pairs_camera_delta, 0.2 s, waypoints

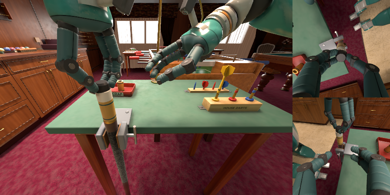R 26 -56 226, -79 60 10, -26 -48 84, 47, tips 0 -33 145, 12 32 146, -12 32 146. L -91 -31 196, 0 88 48, -42 44 -79, 18, tips 0 19 145, 12 -16 146, -12 -15 146. Base. Head -8 30. Camera 229, 0 -87 -49

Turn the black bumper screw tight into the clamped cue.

R: position x=+0 y=+0 z=+0 grip=+1 thumb thumb_x=+0 thumb_y=+0 thumb_z=+0 index index_x=+0 index_y=+0 index_z=+0 middle middle_x=+0 middle_y=+0 middle_z=+0 | L: position x=+1 y=-1 z=+0 rotation rx=-0.5 ry=+12.6 rz=+7.2 grip=-15 thumb thumb_x=+0 thumb_y=-32 thumb_z=-17 index index_x=+0 index_y=+24 index_z=-11 middle middle_x=+0 middle_y=+24 middle_z=-11 | base forward=+0 left=+0 turn_left=+0.0
